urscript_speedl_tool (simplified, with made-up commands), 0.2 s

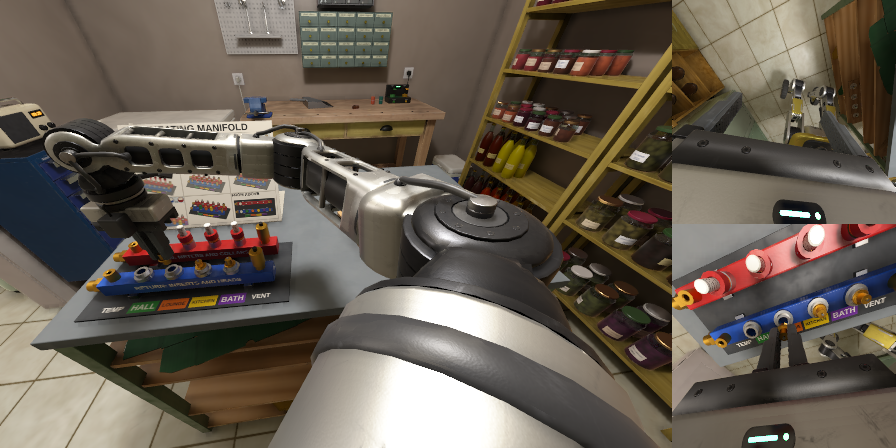R -343 316 310, 0 100 0, 100 0 0, 11. L -358 109 -195, 0 100 0, 47 0 88, 110. Base. Head -62 38. Camera 427, 0 62 78, 100 0 0

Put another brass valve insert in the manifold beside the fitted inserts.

right: speedl(in_tool([-0.004, -0.007, 0.043, 0.00, 0.00, 0.00]), a=5)
right: rq_move(237)
left: speedl(in_tool([0.000, 0.000, 0.000, 0.00, 0.00, 0.00]), a=5)
left: rq_move(0)
set_base([0.000, 0.000, 0.00])
set_head([0.00, 0.00])
